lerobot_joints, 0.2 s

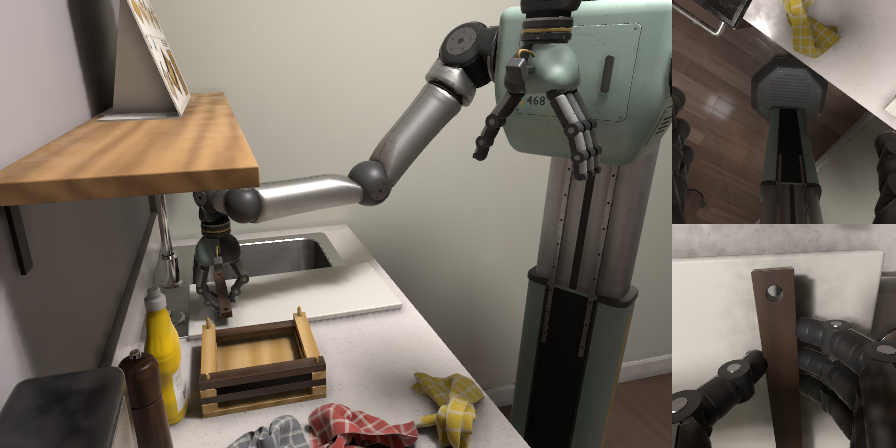R joints 34 16 11 59 56 -99 -46, 575 -502 967, 1 0 -100, 89 -46 1, 18, tips 0 -20 145, 23 16 146, 0 15 147, -23 15 147. L joints 133 23 -104 120 -73 36 -82, 406 63 1327, 0 0 -100, 0 -100 0, 126, tips 0 76 145, 23 -74 147, 0 -74 147, -23 -74 147. Torso joints 939. Base. Camera 1057 343 1465, -66 -67 -33, -71 70 -1
{"right_j1.pos": 33.7, "right_j2.pos": 16.2, "right_j3.pos": 10.9, "right_j4.pos": 59.0, "right_j5.pos": 55.6, "right_j6.pos": -98.6, "right_j7.pos": -46.2, "right_grip.pos": 14, "right_thumb_x.pos": 0.0, "right_thumb_y.pos": -20.1, "right_thumb_z.pos": 144.6, "right_index_x.pos": 23.0, "right_index_y.pos": 15.5, "right_index_z.pos": 146.5, "right_middle_x.pos": 0.0, "right_middle_y.pos": 15.3, "right_middle_z.pos": 146.9, "right_ring_x.pos": -23.0, "right_ring_y.pos": 15.3, "right_ring_z.pos": 146.7, "left_j1.pos": 132.9, "left_j2.pos": 23.2, "left_j3.pos": -103.8, "left_j4.pos": 120.2, "left_j5.pos": -72.9, "left_j6.pos": 35.6, "left_j7.pos": -82.4, "left_grip.pos": 100, "left_thumb_x.pos": 0.0, "left_thumb_y.pos": 75.8, "left_thumb_z.pos": 144.9, "left_index_x.pos": 23.0, "left_index_y.pos": -74.1, "left_index_z.pos": 146.5, "left_middle_x.pos": 0.0, "left_middle_y.pos": -74.1, "left_middle_z.pos": 146.5, "left_ring_x.pos": -23.0, "left_ring_y.pos": -74.1, "left_ring_z.pos": 146.5, "t1.pos": 938.8, "forward.pos": 0.0, "left.pos": 0.0, "turn_left.pos": 0.0}

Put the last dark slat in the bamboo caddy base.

{"right_j1.pos": 31.9, "right_j2.pos": 17.3, "right_j3.pos": 8.5, "right_j4.pos": 63.1, "right_j5.pos": 54.7, "right_j6.pos": -102.3, "right_j7.pos": -48.5, "right_grip.pos": 2, "right_thumb_x.pos": 0.0, "right_thumb_y.pos": 7.9, "right_thumb_z.pos": 131.5, "right_index_x.pos": 23.0, "right_index_y.pos": 1.6, "right_index_z.pos": 140.7, "right_middle_x.pos": 0.0, "right_middle_y.pos": -0.4, "right_middle_z.pos": 140.2, "right_ring_x.pos": -23.0, "right_ring_y.pos": -0.4, "right_ring_z.pos": 140.1, "left_j1.pos": 132.9, "left_j2.pos": 23.2, "left_j3.pos": -103.8, "left_j4.pos": 120.2, "left_j5.pos": -72.9, "left_j6.pos": 35.6, "left_j7.pos": -82.4, "left_grip.pos": 100, "left_thumb_x.pos": 0.0, "left_thumb_y.pos": 75.8, "left_thumb_z.pos": 144.9, "left_index_x.pos": 23.0, "left_index_y.pos": -74.1, "left_index_z.pos": 146.5, "left_middle_x.pos": 0.0, "left_middle_y.pos": -74.1, "left_middle_z.pos": 146.5, "left_ring_x.pos": -23.0, "left_ring_y.pos": -74.1, "left_ring_z.pos": 146.5, "t1.pos": 938.8, "forward.pos": -0.1, "left.pos": 0.2, "turn_left.pos": 0.0}
